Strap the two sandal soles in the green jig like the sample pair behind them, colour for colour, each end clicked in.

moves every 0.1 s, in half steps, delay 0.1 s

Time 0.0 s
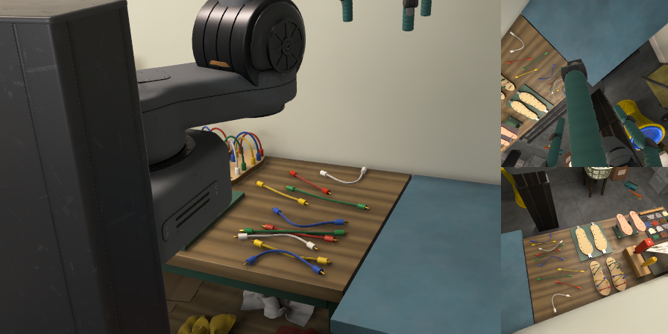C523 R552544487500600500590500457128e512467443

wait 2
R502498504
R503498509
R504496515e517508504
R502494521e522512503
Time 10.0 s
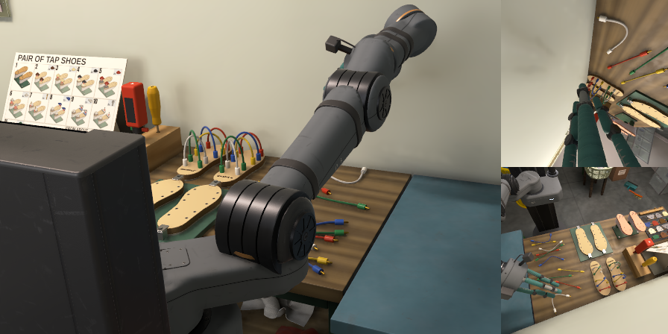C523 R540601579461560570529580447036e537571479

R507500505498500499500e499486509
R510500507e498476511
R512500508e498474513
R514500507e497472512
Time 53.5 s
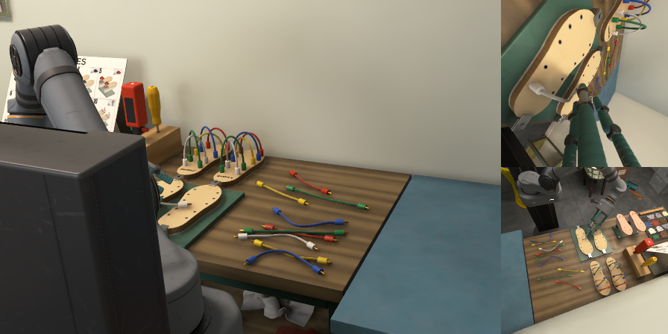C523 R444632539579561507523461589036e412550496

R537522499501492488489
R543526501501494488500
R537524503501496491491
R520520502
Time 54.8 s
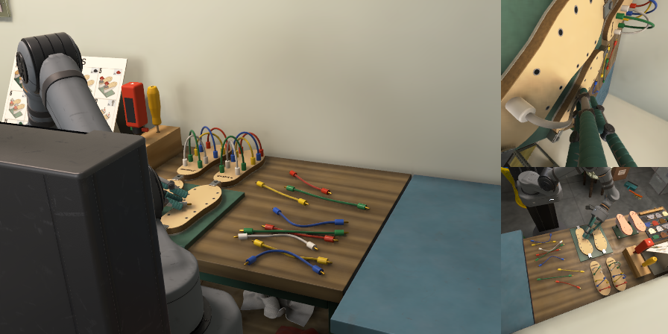C523 R453639539583554511515459590015e413554499

hold
hold
hold
hold
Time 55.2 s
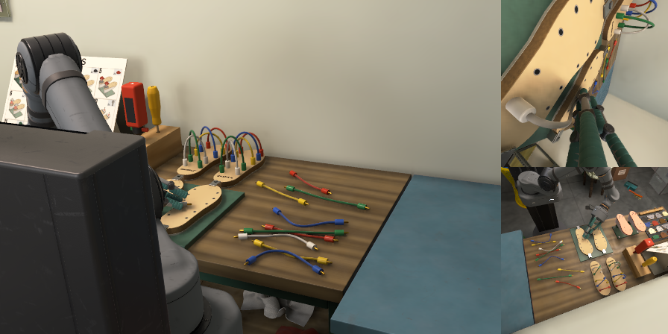C523 R453639539584554511515459590014e413554499

hold
R496488502499500512500
R491476503499500523500
R489472505499502540500
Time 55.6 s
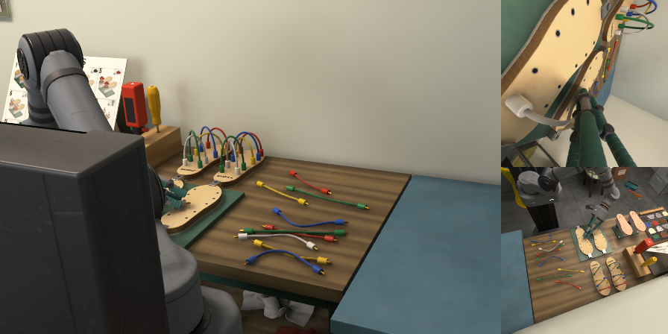C523 R452638540580559511517460590014e414552498

R489476505498504552500
R488482506497504561500
R485488507497502561500
R483492510496502563500
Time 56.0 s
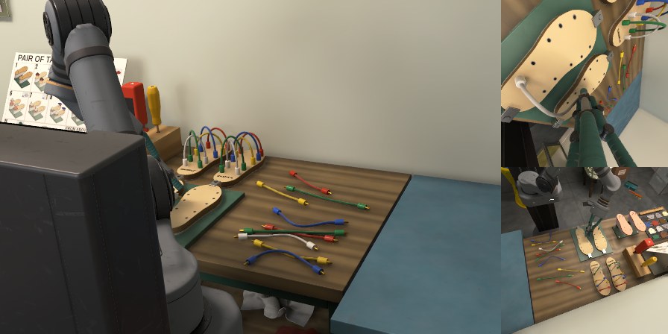C523 R450633540552585509533471590014e430538491

R482498509496504563500
R480500511496504563500
R480502511496504563500e577490502
R480502511495504564500
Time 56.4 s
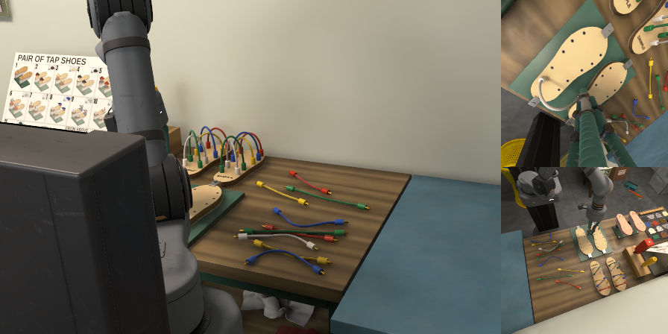C523 R445633542511599505544491589014e448532487

R482502512495504564500
R482504512494504561500
R482504512494504559500
R483508510497502547500
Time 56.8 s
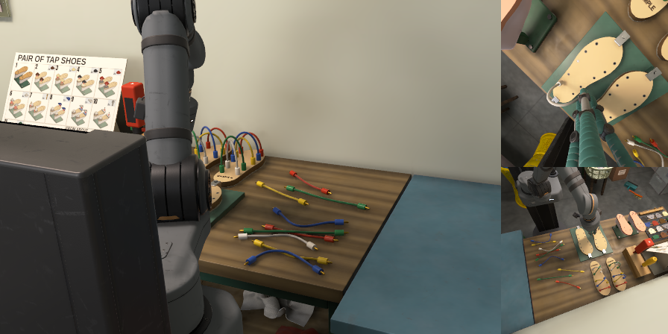C523 R442633545467594501546515588014e464533491

R490514508498502530500
R494512501499500516500
hold
hold
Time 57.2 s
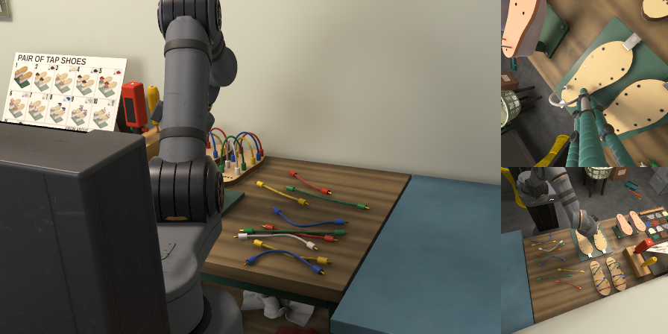C523 R440635546449586500542525587014e473538497

hold
hold
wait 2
R498506499498500499500
R498512499
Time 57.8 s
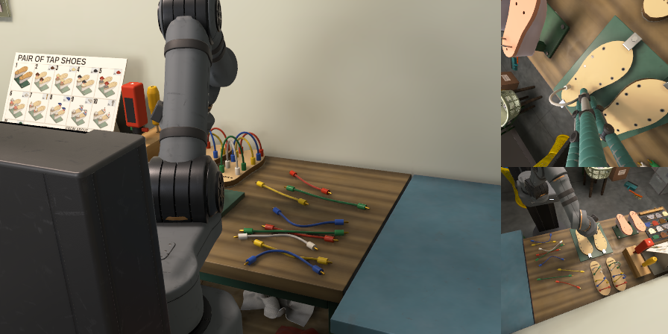C523 R440635546449586500542525587014e473538497

R498512499497500501500
R500510500
R500512500
R500516500
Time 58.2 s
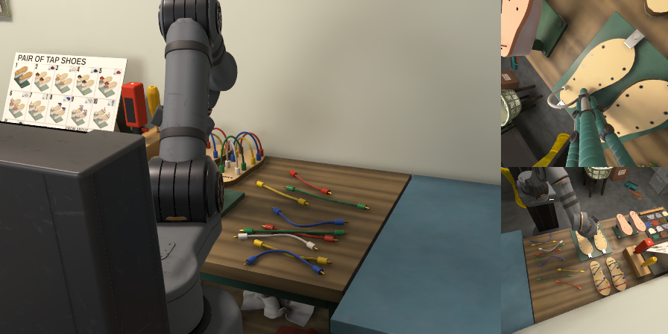C523 R439638546449586498542527587014e473539499

R498522499
R497526501
R496532499499500497500
R496534499
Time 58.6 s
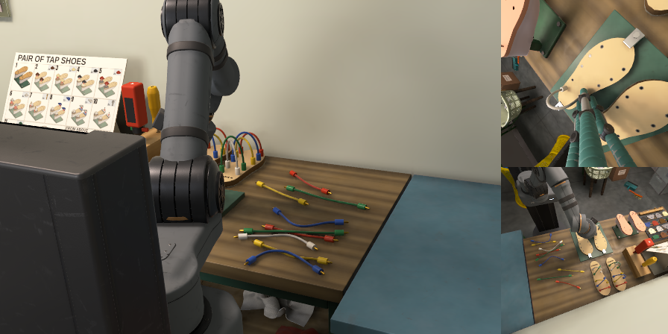C523 R440640546448585499542527587014e474540500

R496530499
hold
hold
hold
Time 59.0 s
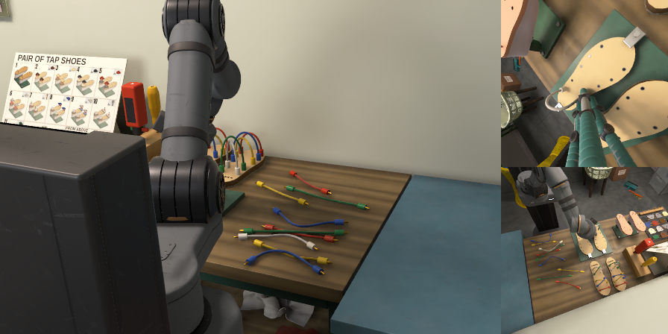C523 R439640546447585500543527586014e474541500

R498518499
R500508500
R500504500
R500500500
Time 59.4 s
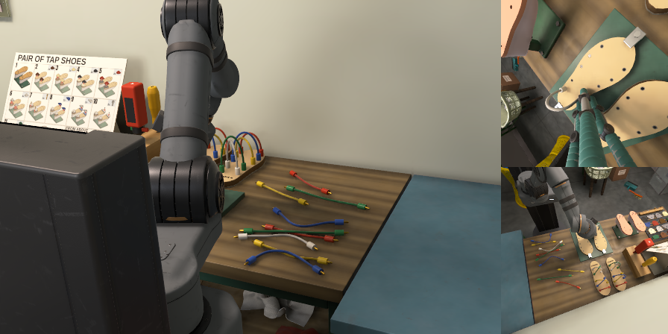C523 R439640546448586499543527587014e474541500

hold
hold
R501500498500500500510
R501500498500500500506
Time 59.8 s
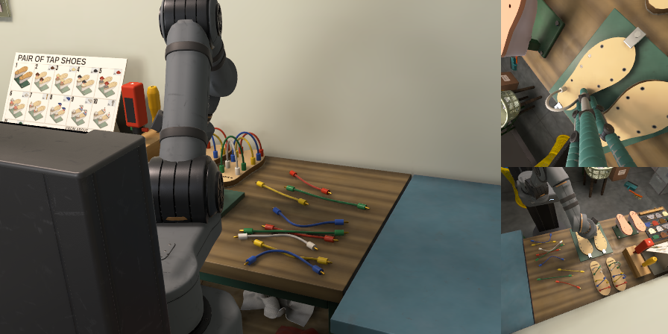C523 R439640546449586499543526587014e473540499

hold
hold
R506490502500502500506
R515472503499506502500
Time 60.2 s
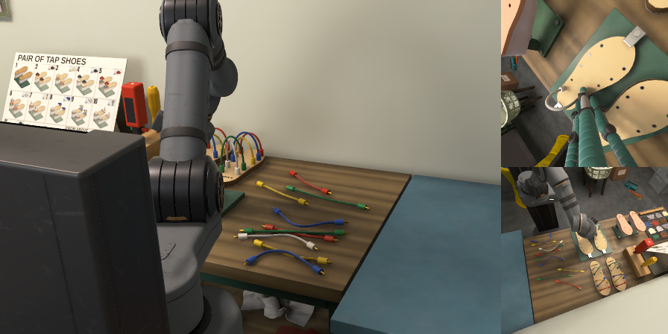C523 R440640545449586499543526586020e473540499

R539464507497520505516
R570470514493538507500
R594482516489550512500
R604492518489556516500
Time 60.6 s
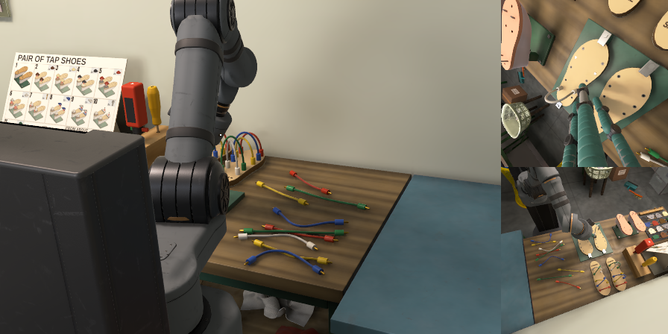C523 R451634548447584507558531575036e479538495

R604496518489558519500
R603498520488558521500
R603498520486556524500
R605500521486554527500
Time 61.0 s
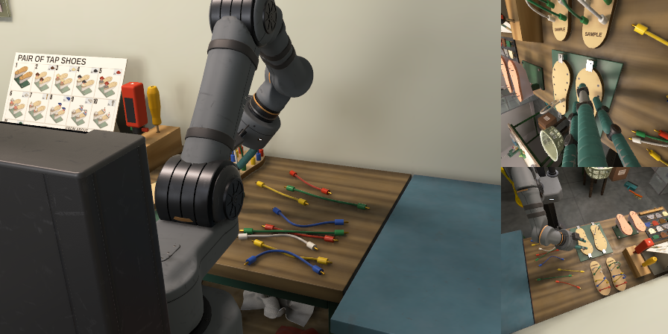C523 R470633551442578522577545546036e494539492

R605500521485552529500
R603498520485552533500
R603504520483550535500
R604514518485548536500
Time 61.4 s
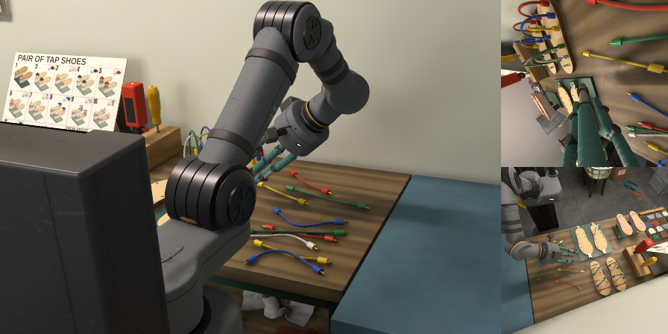C523 R495633556437566539573568503036e512545490

R598524519484544537500
R594534519484540537500
R579538516487532533500
R560532512490524525500
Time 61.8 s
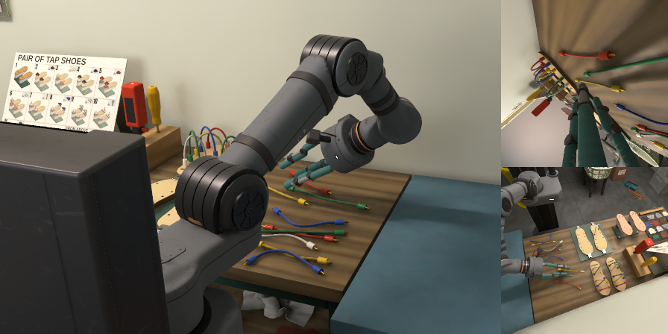C523 R516638560434554552548584474036e529559489

R535520509494516515500
R512508503
hold
hold
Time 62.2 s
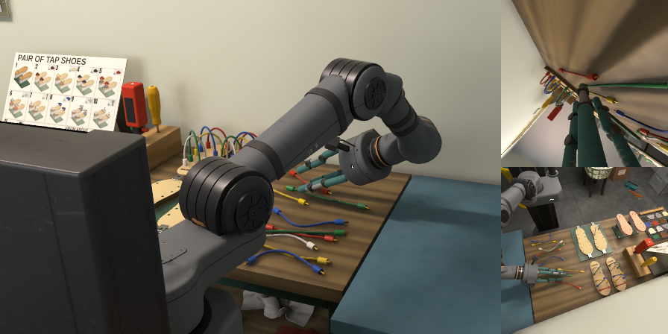C523 R523642561434549556537587467036e537569488

hold
hold
R484508516503494499495
R471514528503490499489
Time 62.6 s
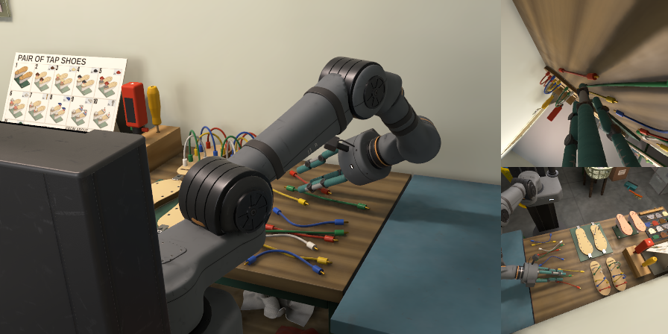C523 R523642561434550556537587467036e536569488

R465520534502490501500
R469518527502494501493
R483516515
R495514504
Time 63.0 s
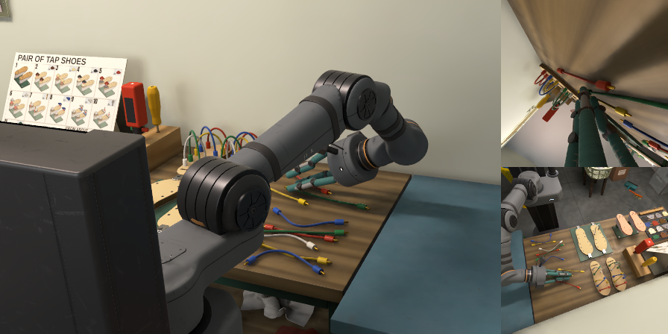C523 R516646567430548552539587471022e534575494

hold
R501506498
hold
R502506501498500499478
hold
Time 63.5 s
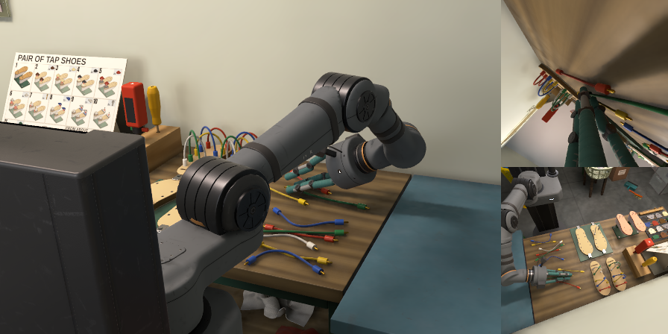C523 R515647568430548553539588471022e534576494

hold
hold
hold
hold
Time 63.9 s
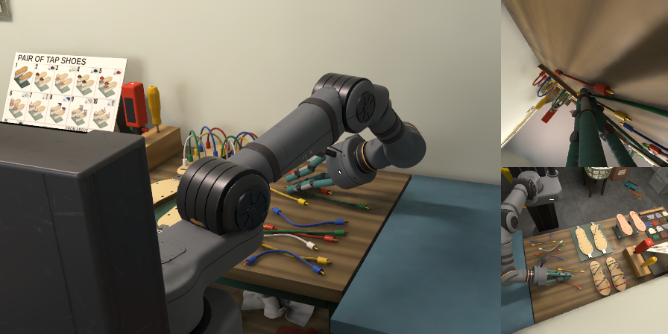C523 R515647568430549552539587471015e534577494

hold
hold
hold
hold
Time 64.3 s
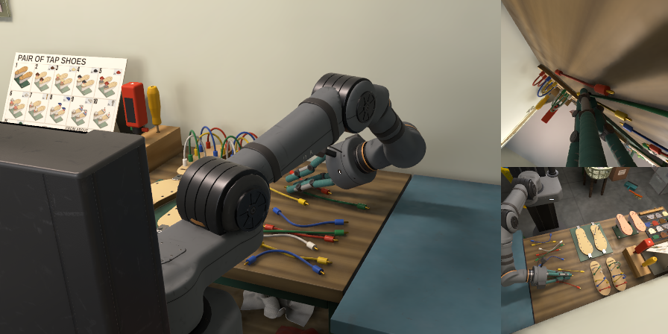C523 R515647568430549552539587471014e534577494

hold
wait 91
R498478499499500497500
R495452497498500492500
R485422490492496480500
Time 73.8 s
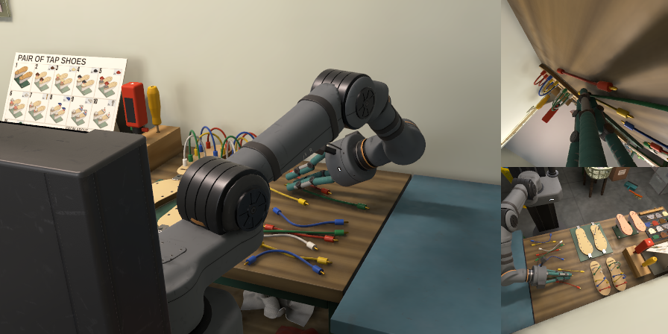C523 R515646568430549553539587471014e533575494

R476406486489494470500
R473398486487492467500
R473396486484490467500
R472398484484490467500
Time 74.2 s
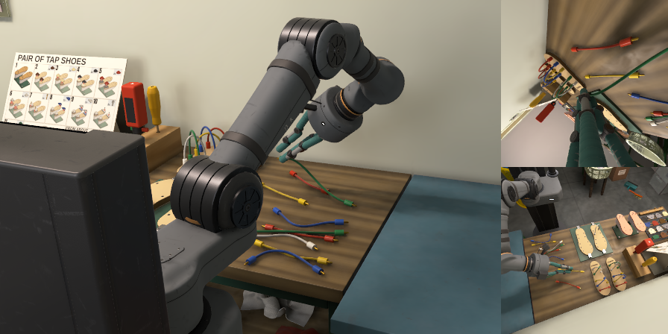C523 R511624565442567546559574466014e521552490

R465402481482490466500
R452410472482488463500
R440422464480488462500
R429438456477488463500
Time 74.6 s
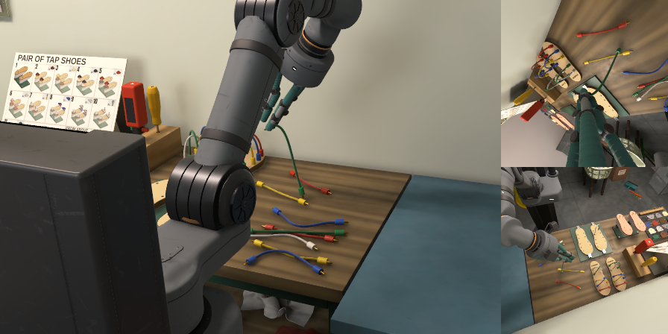C523 R502604560459585532578551464014e505538486

R419456449477486463500
R413476447478486465500
R408490444477488467500
R409498442477488470500
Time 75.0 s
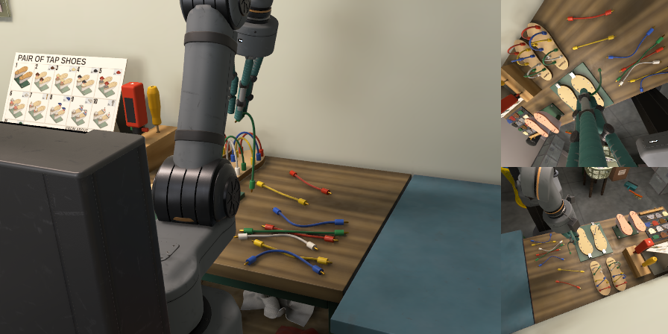C523 R485595549481597516591523466014e485530481

R412500444478488473500
R430500454481490478500
R449500468485494483500
R474502482491496492500
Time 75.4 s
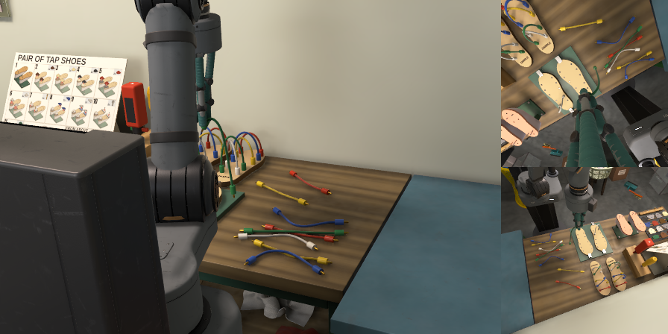C523 R468595539500600502596501472014e469527478

R492502494
hold
hold
hold
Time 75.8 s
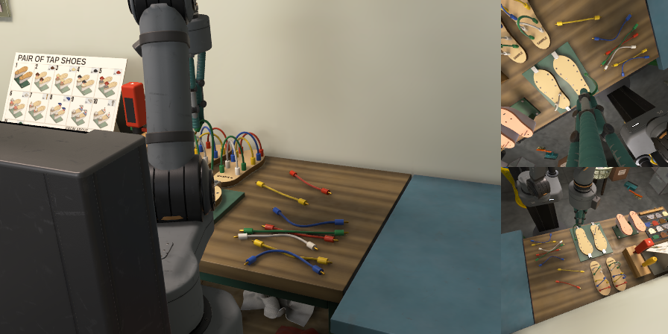C523 R466595537502600499596498474014e466527479

hold
hold
hold
B500508500
